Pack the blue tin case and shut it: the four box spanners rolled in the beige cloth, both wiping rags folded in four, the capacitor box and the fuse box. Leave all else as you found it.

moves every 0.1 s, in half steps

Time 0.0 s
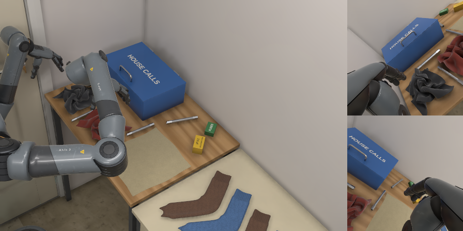C545 R458793553499600500584501554096t517487622i529606624m506607625r482607621e472755457 L390815617500600501415501447096t517513622i529394623m506393625r482393621e346834554

Lm500501500r500501500
L513496498503500496500t500495502i499506501m500506500r501506500
L531492495506498491500t500489502i499511501m500512500r501512500
L552488491511496486500i499511501m500512500r501512500
L569484490513496482500t500489500i499512500m500512500r501512500e488502488
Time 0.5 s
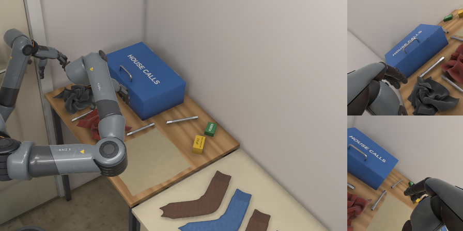C545 R458793553499600500584501554096t517487622i529606624m506607625r482607621e472755457 L399813616508599506416510446081t517502624i528405625m506405625r483405621e347834552

L579480488514494478500t500490500i499511500m500511500r501511500e460504507
L581480488516494476500t500490500i500504500m500505500r500505500e445502523
L583480488516496476500t500495500i500504500m500505500r500504500e443498533
L583482488514496476500t500499500i500501500m500501500r500502500e450492542
L573486489512496478500t500495500i500505500m500502500e462492540
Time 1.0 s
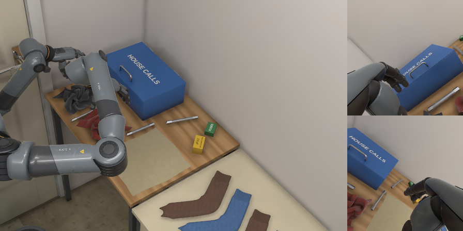C545 R458793553499600500584501554096t517487622i529606624m506607625r482607621e472755457 L422808613527594521424534445063t517493624i527414625m506414625r484414621e335834559

L559488490511498482500t500499500i500501500m500501500e484496524
L538492494508498487500t500495500i500503500m500502500e499498506
Lt500501500i500499500m500501500
hold
L498500500
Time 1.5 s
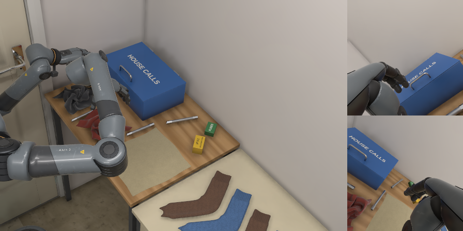C545 R458793553499600500584501554096t517487622i529606624m506607625r482607621e472755457 L429806612534591525427542446059t517491624i527416625m506415625r484415621e334833562

hold
B505500500
B518500501
B533500501
B545500502
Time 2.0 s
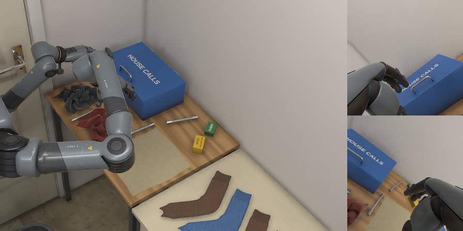C545 R463792556500600500584500554096t517487622i529606624m506607625r482607621e478755461 L434805615535590526428543446060t517491624i527415625m506415625r484415621e340833566

B550500502
B549500502
L498498498 B540500502
B526500502
B511500501
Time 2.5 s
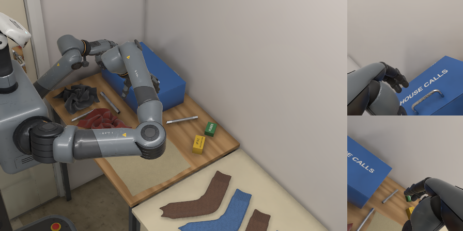C545 R485794571499600499584501554096t517487622i529606623m506607625r482607621e497755474 L455807630533591525427542445060t517491624i527415625m506415625r484415621e358833578

hold
hold
hold
hold
hold
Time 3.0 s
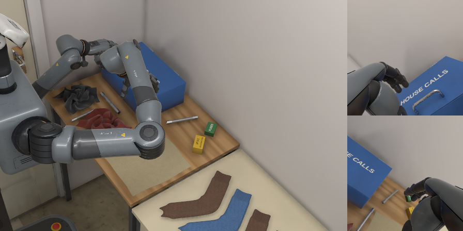C545 R484793571499600500584501554096t517487622i529606623m506607625r482607621e498755475 L454806629534591526428542445060t517491624i527415625m506415625r484415621e359833578

hold
hold
R504500503508498501500t500503501i500497501m500497500r500497500 L502500500t500498500i500503500m500503500r500503500
R511504508516494503500t500508502i499492501m500491500r501491500 L508504501t500492500i499508500m500509500r501509500
R516506511524492502500t500511502i499489501m500488500r501488500 L512506502500500502500t500489500i499511500m500511500r501512500
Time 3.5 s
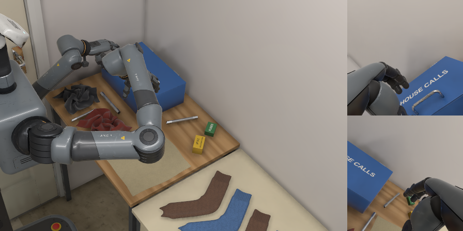C545 R485793572498600505583498556096t517490623i529602625m506604625r482603621e498756472 L454807629534591526428542445055t517489624i527418625m506418625r484418621e359833578

R518506513530490503500t500511501i499488500m500488500r501489500 L514506502t500490500i500505500m500505500r500505500
R518506513532488504500t500511500i499489500m500488500r501488500 L512506502498500502500t500497500i500505500m500505500r500505500
R520506514532488504500t500510500i499488500m500488500r501488500 L511508504t500501500i500501500m500501500r500502500
R520506514532490504500t500510500i499488500m500488500r501488500 L513508504t500497499i500505499m500503499
R520508514534490504500t500511500i499489500m500488500r501488500 L513508504t500498500i500501500m500501500
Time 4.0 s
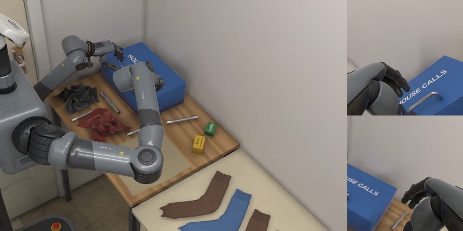C545 R490795577493593536576482562057t517508624i527581625m506583625r484582621e497763459 L459809630533591524427541445037t517480624i526427624m506427624r485426621e362833579

R520508516534488504500t500509500i500495500m500495500r500495500 L513508504500500502500t500496500i500503500m500501500
R520508516532488504500t500508500i500495500m500495500r500495500 L514506502t500492499i500504500m500503500
R522508514532490504500t500500499m500498500 L514506502t499500500i500499500m500500501
R522510516534490504500t500509498i499491499m500494499 L513508504498502502500t500502500i500498500m500499500
R520510516534488504500t500502500i500499500m500498500 L511508504
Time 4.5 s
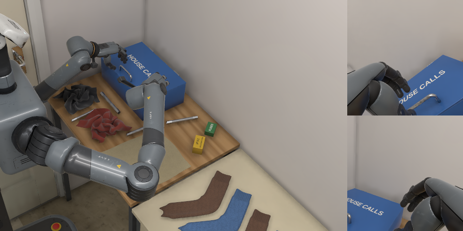C545 R496797582484577562571465562038t517519623i526572624m506575624r485576621e494771449 L462811631531592523426539445034t517478624i526427625m506427625r485427621e364832581

R520510516532488504500t500507499i500496499m500498499 L511508504
R522510516532490504500t500498500i500503500m500501500 L511508504t500501500
R519510518534490504500t500499500 L511510504500500502500
R519510518534488504500 L509512504
R521510518532488506500 L509512504
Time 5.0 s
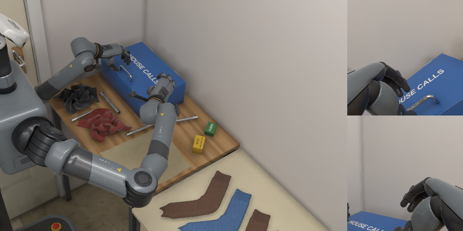C545 R501799588474555580566449556039t517519623i526574624m506575624r485576621e492777448 L465814632530593523425538445036t517479624i526427625m506427624r485427621e366832581

R524508516532490504500 L508514503
R521508518534490504500 L508514503
R521508518534490504500 L506512503
R521508518532488504500 L506514503498500500500
R519510520532488504500 L505516505
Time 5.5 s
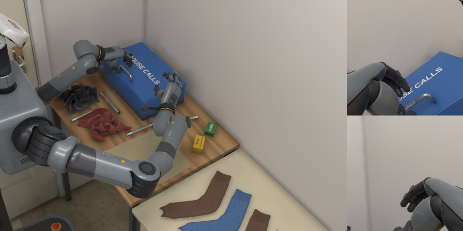C545 R507800593464527589562436545039t517519623i526574624m506575624r485576621e494778457 L467818633530593522425537445036t517479624i526427625m506427624r485427621e366832581

R519510520532490504500 L505514505
R519512520532490504500 L504514503
R519510520532488504500 L504514503
R521510520532488506500 L506514503
R519508522532490506500 L506514503
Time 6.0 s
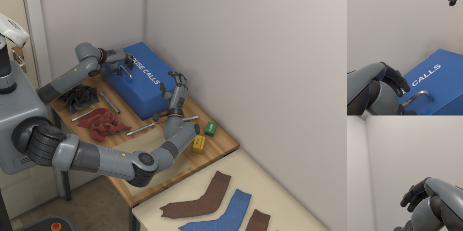C545 R512802598453498588561427530039t517519623i526574624m506575624r485576621e492788474 L469822634530593522425537445036t517479624i526427625m506427624r485427621e365833580

R515508519526492503500 L504512503
R512506512518494501500 L502508502
R505502505510498502500
hold
hold
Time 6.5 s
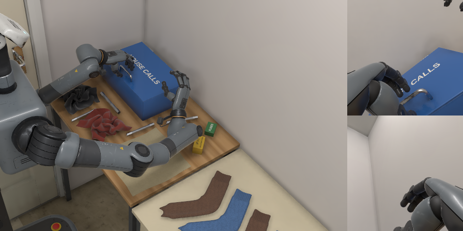C545 R513803601450487586561424524039t517519623i526574624m506575624r485576621e488792487 L469823634530593522425537445036t517479624i526427625m506427624r485427621e365833580

L500500500
Lt500497500i500503500m500503500r500503500
Lt500495500i500505500m500505500r500505500
Lr500505500
Lt500496500i500505500m500505500r500505500
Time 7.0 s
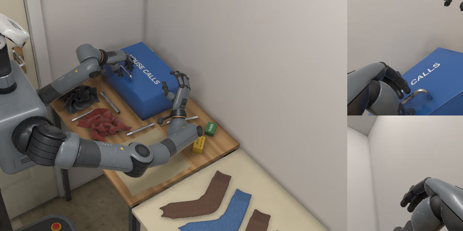C545 R514803601451487586561424524039t517519623i526574624m506575624r485576621e488792487 L469823635530593522425537445027t517475624i525432625m506431624r485431621e365833580

Lt500496500i500505500m500505500r500505500
Lt500496500i500505500m500505500r500505500
Lt500496500i500505500m500505500r500505500
Lt500496500i500505500m500505500r500505500
Lt500496500i500505500m500505500r500505500
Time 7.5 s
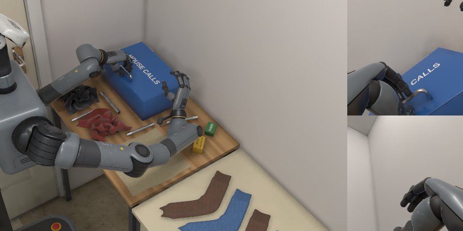C545 R514803601451487586561424524039t517519623i526574624m506575624r485576621e488792487 L469823635530593522425537445014t517469624i525439625m506439625r486439621e365833580

Lt500496500i499505500m500505500r500505500
Lt500495500i499506500m500505500r500503500
Lt500495500i500501500m500500499r500500499
R500498500 Lt500495500m500499499
Lt500495500i500499499
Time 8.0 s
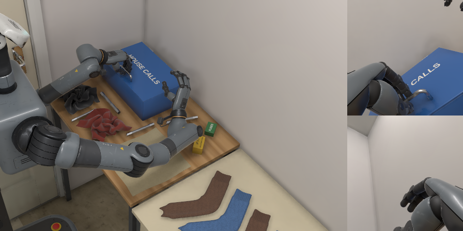C545 R514803601451487586561424524039t517519623i526574624m506575624r485576621e488792487 L469823635530593522425537445006t517464624i525441625m506440624r486440621e365833580

Lt500499500i500503499
Lt500494498i499508498m500503499r500501500
Lt501488495i499511497m500506498r500502499
Lt502483493i499513496m500507498r500503499
Lm500505498
Lm500505498
Li499512495
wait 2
L500488500500500502500
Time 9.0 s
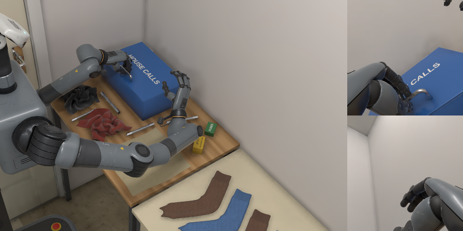C545 R514803601451487586561425524039t517519623i526574624m506575624r485576621e488792487 L469823635530593522425537445002t517461623i524443625m506442624r486441620e365833580

L504476503497500504500
L507464505497500506500
L509456508497500506500
L512454510495500507500
L514454511495498507500
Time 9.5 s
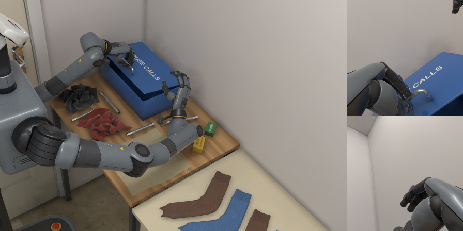C545 R514803601451487586561424524039t517519623i526574624m506575624r485576621e488792487 L472813636524595518423531444002t517462623i524443625m506442624r486441620e374830586

L516456511495498507500
L516458513495500507500
L518458513495500507500
L520460516495500507500
L522462516495500505500
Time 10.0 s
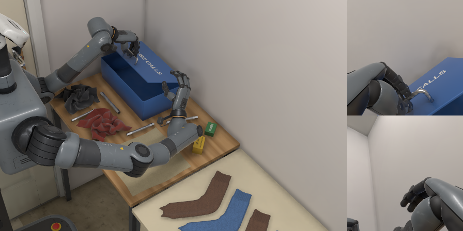C545 R514803601451487586561424524039t517519623i526574624m506575624r485576621e488792487 L476802640518598513422522442002t517461623i524443625m506442624r486441620e387823595

L524464516495500505500
L525464519495500507500
L527466519495500507500
L524472516495500505500
L516480511
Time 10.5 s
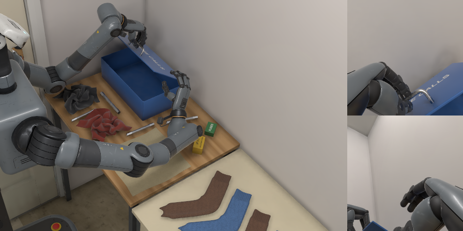C545 R514803601451487586561424524039t517519623i526574624m506575624r485576621e488792487 L482794645511599509421514441002t517461623i524444625m506442624r486441620e398813601

L509490506
L502496502500500500500
hold
R500500500
Rt500502500i500498500m500498500r500497500
R495500507t500505500i500496500m500496500r500495500
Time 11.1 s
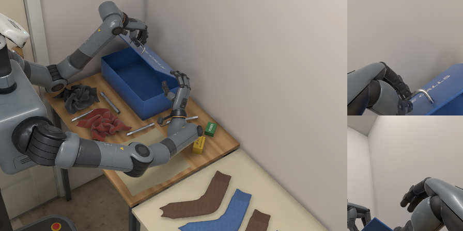C545 R514803601451487586561424524039t517519623i526574624m506575624r485575621e488792487 L483793645511599508421514441002t517461623i524444625m506442624r486441620e399811602

R491500515r500495500
R486500522i500496500m500496500r500495500
R481500527502500500500t500503500i500496500m500496500r500495500
R479500529t500503500i500496500m500496500
R479500529m500497500
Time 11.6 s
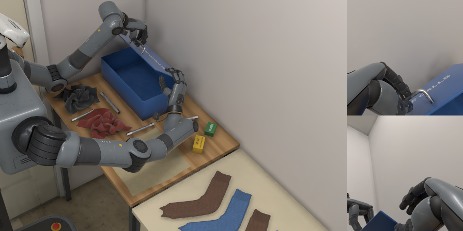C545 R510803607451486586561424523027t517525623i525568624m506568624r486567621e486793492 L483793645511599509421514441002t517461623i524444625m506442624r486441620e399811602

R481500527t500501500i500499500m500500501
R481500525t500508498i500496499m500498499 Lt504484494i499511496m500505498
R482498521t499500500i500501500m500501500
R487498516t500506499i500497499m500498499
R492500509t500498501i500501501m500500501
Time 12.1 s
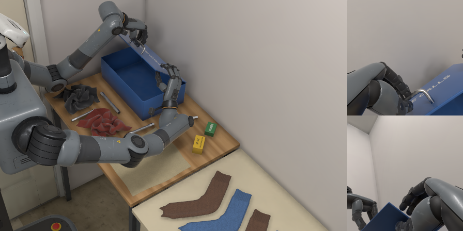C545 R505803613451486586561424523021t517529623i525566624m506567624r486567621e484793497 L483793645511599509421514441002t517461623i524444625m506442624r486441620e399811602

Rt500502500i500499500
Rt501507499i500496500m500498500
Rt500498501i500501500m500499500
Rt500499501i500500501m500497500r500497500
Rt500496501i500498501m500495500r500495500
Rt500505499i500497500m500499500r500495500
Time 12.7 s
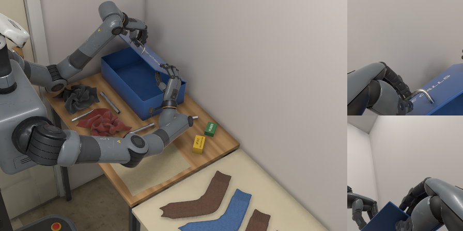C545 R505803614451486586561424523018t517530624i525564625m506563625r486564621e483793497 L483793645511599508421514441002t517461623i524444625m506442624r486441620e399811602

Rt501516495i499491497m500496498
Rt500502500i500498500m500499500
Rt501505498i500496499m500497499r501494500
Rt501511496i500494498m500497499 L500500498
Rt501514495i499492497m500496499
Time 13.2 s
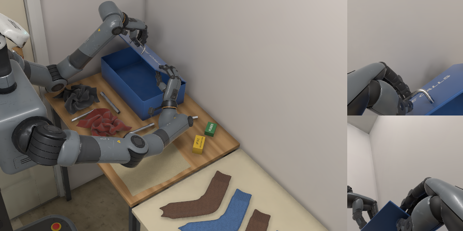C545 R505803614451487586561424523007t517535622i524557623m506560623r486558621e483793497 L483793645511599509421514441001t517461623i524444625m506442624r486441620e399811602

Rt501512496i500495498
Rt501506498i500500501m500499500
Rt501504500i500501501m500501501 L498500498
Rt501503500
Rt500501500i500502501m500502501 Lt503485495
Rt500499500i500503501 Lt502489496i499508497m500504498
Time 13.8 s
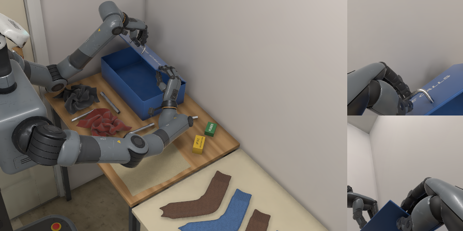C545 R505803614451487586561424523005t517536623i524555623m506558624r487556621e483794497 L483793645511599509421514441001t517461623i524444625m506442624r486440620e399811602

Rt499497501i500505501m500502501r500505500 Lt501496499i500503499m500501499r500501500
Rt499497501 Lt500501500i500499500m500499500r500499500
Lt500501500i500499500m500499500r500498500
Lt500501500i500498500m500498500r500498500
Rt500501500 Lt500502500i500498500m500497500r500497500
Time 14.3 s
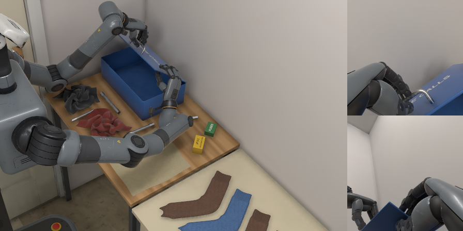C545 R505803614451486586561424523013t516531624i525560624m506560625r486561621e483793497 L483793645511599509421514441006t517463623i525441625m506440624r486439621e399811602

R500500500 L500500500t500506500i501493500m500494500r499494500
Lt500510500i501492500m500493501r499493500
Rt500502500 Lm500495500r500495500
Rt501503500 Lr500499500
Lt500502500
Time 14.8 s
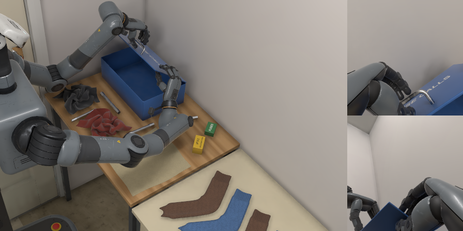C545 R505803613451486586561424523012t517532624i525560624m506560625r486561621e483793497 L483793645511599509421514441024t517473623i525433625m506433624r486432621e399811602

Rt501503499
Rt500503499
Rt500503499
Rt500503499
Rt500503499
hold
L500496500
L502480500
L500462500
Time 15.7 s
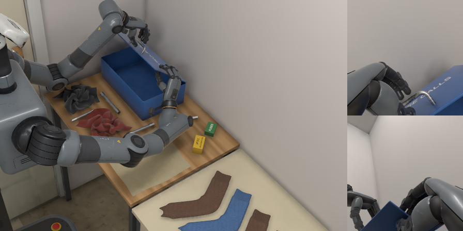C545 R505803614451486586561424523011t517533623i525560624m506560625r486561621e483793498 L483790645511599508421514441024t517474623i525433625m506433624r486433621e400810603

L485448491
L467444482502500498500
Rt501503500 L446462474
L431482465502500498500
L425496462
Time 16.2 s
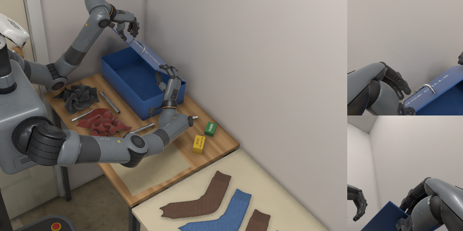C545 R505803614451486586561424523010t517533624i525560624m506560625r486561621e483793498 L470780639513599511421517441024t517474623i525433625m506433624r486433621e399811603

L423502462
Rt500502499 L425508462497500504500
L427514463495500505500e445520511
L429518463495500507500e397502553
L429520465494500509500e379488564
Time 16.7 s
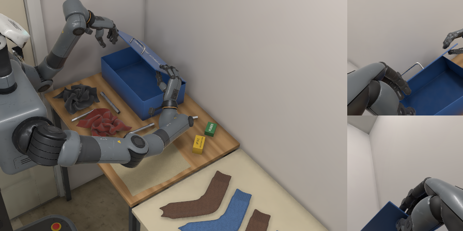C545 R505803614451486586561424523011t517533624i525560624m506560625r486561621e483793498 L450784629510599508421513441024t517474623i525433625m506433624r486433621e383817606

L439518469495500507500e403486544
L456512474495500505500e433490523
L498498498500500500500
hold
hold
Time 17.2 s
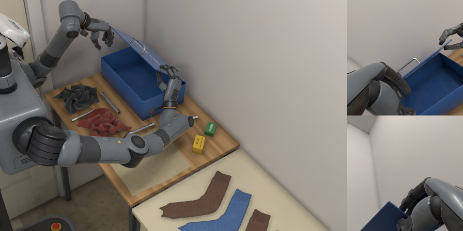C545 R505803613451486586561424523010t517533623i525560624m506560625r486561621e483793497 L448784627509599508420512441024t517474623i525433625m506433624r486433621e376815609

hold
hold
L508498499503500496500
L519498495506500491500
R498498502 L532496491508500487500
Rt501501500 L543496489509500485500
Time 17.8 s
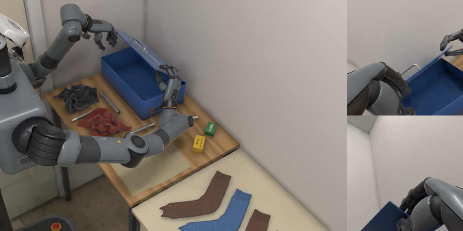C545 R505803613451486586561424523010t517534623i525560624m506560625r486561621e483793497 L452784626514598512421518441024t517474623i525433625m506433624r486433621e376816609

L547494488511500484500
R500500500 L547496486511502484500
L539496487509502485500
L530498491506500489500
L515500495
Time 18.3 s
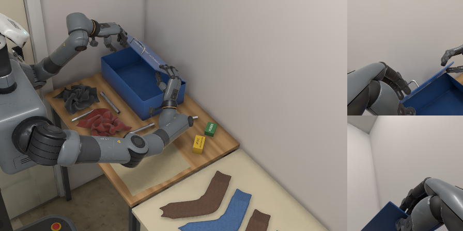C545 R505803613451486586561424523011t517533624i525560624m506560625r486561621e484793497 L463782623527594520424533444024t517474623i525433625m506433624r486433621e377816608

Rt500501500
hold
hold
Rt499502499 L500500502e506506491
Le522518469
Le535526453
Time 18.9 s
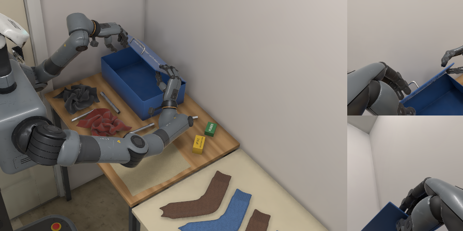C545 R505803613451486586561424523011t517532624i525560624m506560625r486561621e483793497 L464782623528594520424534444024t517474623i525433625m506433624r486433621e379818605

R500500502 L500500500e537524450
Le538522448
Rt500502500 Le535518449
L498502502e527512460
Le527512464
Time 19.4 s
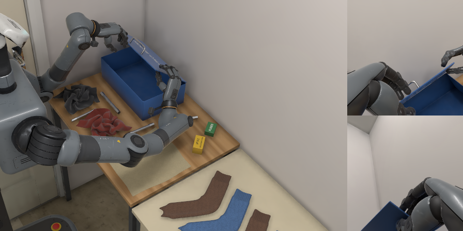C545 R504803614451486586561424523011t517533624i525560624m506560625r486561621e483793498 L463782623528594520424534444024t517474623i525433625m506433624r486433621e387823594

hold
hold
hold
R506492503497502506500t500503499
R511484506494502513500
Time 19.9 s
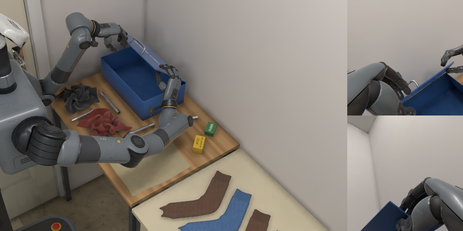C545 R505802614451486586563426524011t517533624i525560624m506560625r486561621e484793497 L463782623527594520424534444024t517474623i525433625m506433624r486433621e388823592

R514478511493504519500
R520474514490506521500
R522474516490504523500
R523474518490506523500t501502500
R525476519488506522500
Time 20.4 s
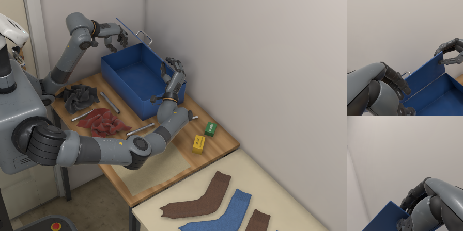C545 R511796618458485589577442527010t516533623i525560624m506560625r486561621e486791493 L463782623527594520424534444024t517474623i525433625m506433624r486433621e388823592

R525476517488506522500 L502500498
R525478517488508522500
R527480519488508522500
R526480523488506522500 L498498500
R526482523486506522500
